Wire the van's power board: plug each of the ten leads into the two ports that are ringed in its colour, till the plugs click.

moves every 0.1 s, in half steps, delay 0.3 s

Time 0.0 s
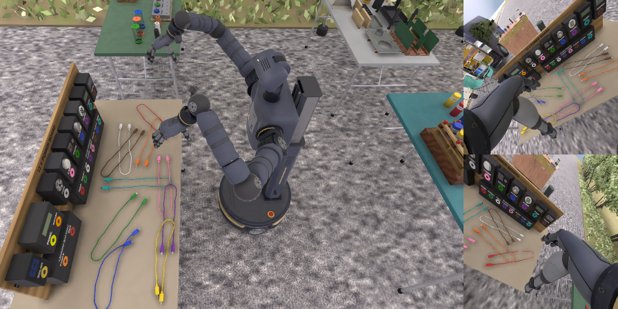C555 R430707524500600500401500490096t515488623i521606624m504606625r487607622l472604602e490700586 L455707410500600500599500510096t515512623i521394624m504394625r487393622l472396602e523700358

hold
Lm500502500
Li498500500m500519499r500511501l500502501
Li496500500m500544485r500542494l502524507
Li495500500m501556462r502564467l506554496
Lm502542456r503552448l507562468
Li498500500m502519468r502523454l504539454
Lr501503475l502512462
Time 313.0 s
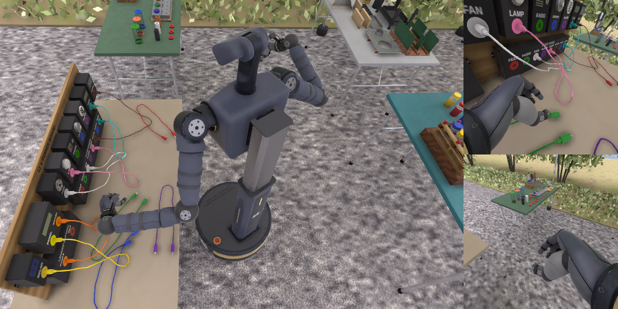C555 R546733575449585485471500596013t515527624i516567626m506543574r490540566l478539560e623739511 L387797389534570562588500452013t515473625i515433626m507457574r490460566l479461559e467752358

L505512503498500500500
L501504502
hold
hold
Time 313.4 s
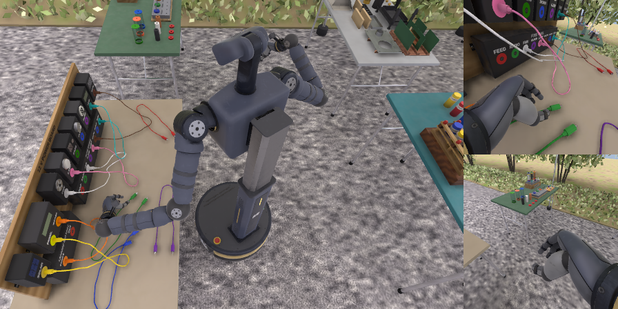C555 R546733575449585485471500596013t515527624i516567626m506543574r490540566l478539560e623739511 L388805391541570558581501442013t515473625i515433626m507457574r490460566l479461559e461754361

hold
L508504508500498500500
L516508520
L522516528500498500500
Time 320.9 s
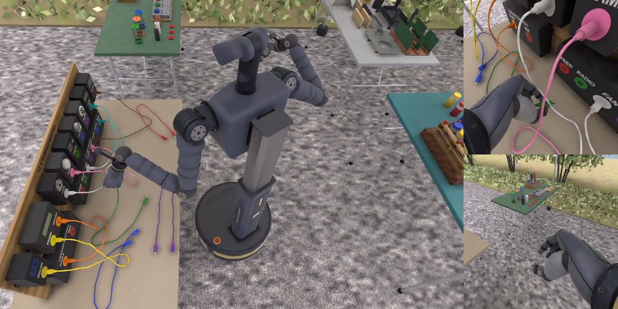C555 R547733575449585485471500596013t515527624i516567626m506543574r490540566l478539560e623739511 L366798412457585531518475595003t515466624i516440625m506455563r490458557l479459552e464770390

L460506513493460521500
L452502513494472517500
L455500510496484509500
L462496505e468494529
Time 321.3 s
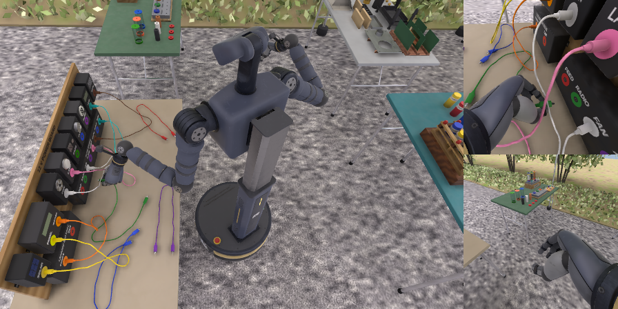C555 R547733575449585485471500596013t515527624i516567626m506543574r490540566l478539560e623739511 L360799413437577512492478597003t514466624i516440625m506455563r490458557l479459552e460772399

L475496502e483496521
L487498501
hold
hold
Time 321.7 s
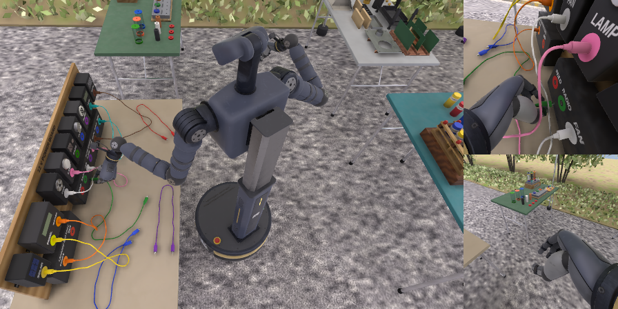C555 R546733575449585485471500596013t515527624i516567626m506543574r490540566l478539560e623739511 L350799415431572500480480596003t514466624i516440625m506455563r490458557l479459552e452771408

hold
hold
L494500501500496498500
L487498501501494496500
L484498500t501492498i501508498
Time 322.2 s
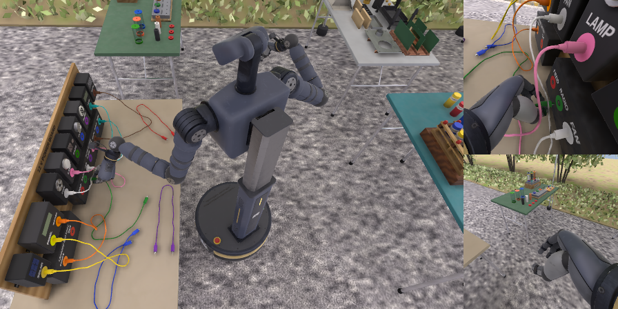C555 R546733575449585485471500596013t515527624i516567626m506543574r490540566l478539560e623739511 L349799415431572501480480596003t514466624i516440625m506455563r490458557l479459552e451771409

L485500501500498498500
L486500499500498500500
L488498499500496500500
hold
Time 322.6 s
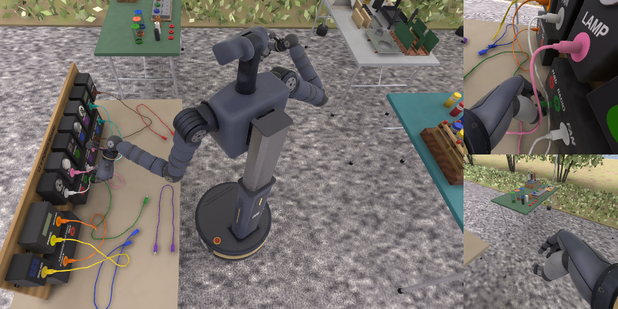C555 R546733575449585485471500596013t515527624i516567626m506543574r490540566l478539560e623739511 L347799415432573499478480595003t514466624i516440625m506455563r490458557l479459552e448770411

Lt503491498i502511497r500499499l500500499
Lt503489497i502512496
Lt503488496i502514495
Lt503486495i502517494m500500499
